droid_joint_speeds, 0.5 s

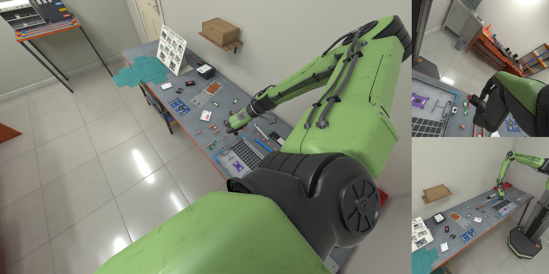R joints -58 110 101 25 38, 369 -369 219, 17 -5 -98, 21 98 -1, 6, tips 17 32 106, 19 61 108, 6 45 64, -10 42 58. Torso joints 879. Base. Camera 107 -37 819, 44 -27 -86, -53 -85 0

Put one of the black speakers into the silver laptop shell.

[-0.07, 0.25, 0.29, -0.01, -0.27, 1.00, 0.000, 0.000, 0.000, 0.000, 0.000, 0.000, 0.000, 0.000, 0.000, 0.000, 0.000, 0.000, 0.000, 0.000, 0.000, 0.000]
